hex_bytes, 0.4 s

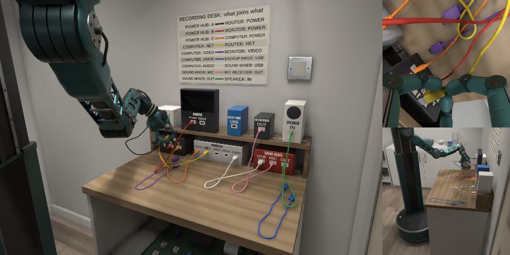R -129 347 1040, 15 95 26, -99 16 -1, 11, tips 0 -16 137, 8 4 132, -15 9 138. Base. Camera 430, -1 26 97, 100 2 0

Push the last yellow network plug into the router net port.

6C274487A8097EF800FFF800800800800800800800800800800800800
